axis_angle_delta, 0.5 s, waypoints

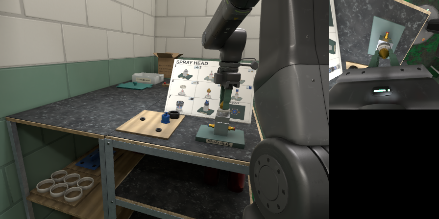R 528 -99 1044, 0 0 -100, -99 11 0, 27. Base. Camera -134 236 1237, 94 -16 -30, -16 -99 3

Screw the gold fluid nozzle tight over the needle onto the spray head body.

position: 0.0 -0.1 0.0; rotation: 0.00 0.00 -1.00 68.1; gripper: 0.0
base: 0.0 0.0 0.0
